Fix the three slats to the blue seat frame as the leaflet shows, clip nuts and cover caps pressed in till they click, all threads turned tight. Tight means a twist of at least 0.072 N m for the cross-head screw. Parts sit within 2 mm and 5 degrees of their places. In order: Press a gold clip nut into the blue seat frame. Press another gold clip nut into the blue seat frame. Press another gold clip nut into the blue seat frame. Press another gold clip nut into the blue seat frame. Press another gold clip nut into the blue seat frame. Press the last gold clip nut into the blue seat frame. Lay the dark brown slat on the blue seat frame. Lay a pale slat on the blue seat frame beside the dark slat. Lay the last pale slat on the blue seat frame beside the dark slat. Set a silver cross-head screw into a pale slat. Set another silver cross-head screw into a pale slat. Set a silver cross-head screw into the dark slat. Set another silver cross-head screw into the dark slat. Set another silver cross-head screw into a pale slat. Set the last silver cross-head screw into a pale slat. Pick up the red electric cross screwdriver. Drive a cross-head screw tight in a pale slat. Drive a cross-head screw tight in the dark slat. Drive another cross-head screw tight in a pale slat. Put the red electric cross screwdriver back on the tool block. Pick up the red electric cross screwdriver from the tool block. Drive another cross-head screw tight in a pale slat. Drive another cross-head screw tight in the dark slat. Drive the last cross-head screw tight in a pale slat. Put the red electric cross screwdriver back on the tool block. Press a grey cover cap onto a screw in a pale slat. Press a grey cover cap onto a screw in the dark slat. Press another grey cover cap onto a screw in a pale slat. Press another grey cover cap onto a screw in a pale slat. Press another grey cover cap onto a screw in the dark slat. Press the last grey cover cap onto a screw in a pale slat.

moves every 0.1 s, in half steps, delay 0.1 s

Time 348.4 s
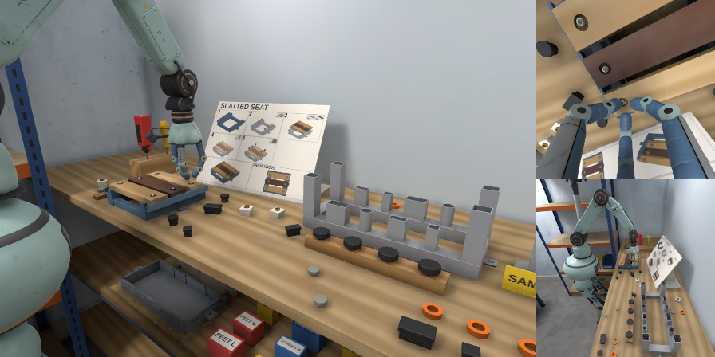C518 R440569473501600500503500600016t500485646i514508647m486508646e409437430

R427490573499470502500
R415498585499464502500
R410500589499462502500
R410500589501462503500
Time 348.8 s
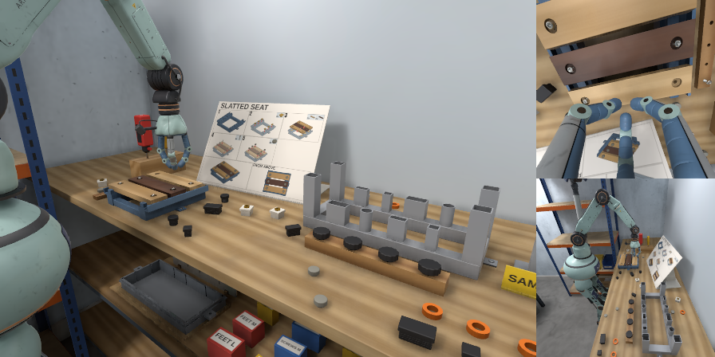C518 R425566488501600499481501598016t500485646i514508647m486508646e401438436

R411504587501462503500
R415512585502464501500
R425526572502468501500
R443540554502476501500
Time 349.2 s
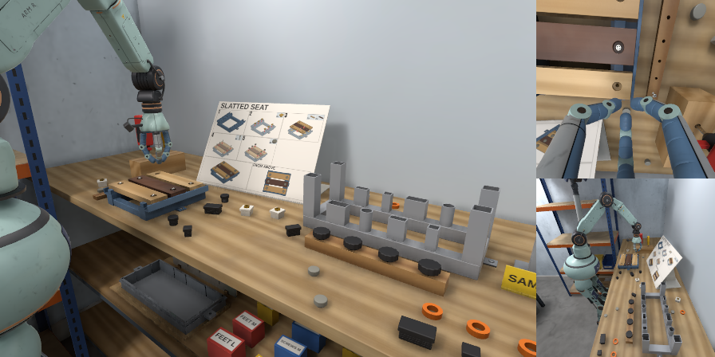C518 R404568509501600499452501588016t500485646i514508647m486508646e391447449

R464546536501484503500
R481542520502490501500
R493526510502496501500
hold
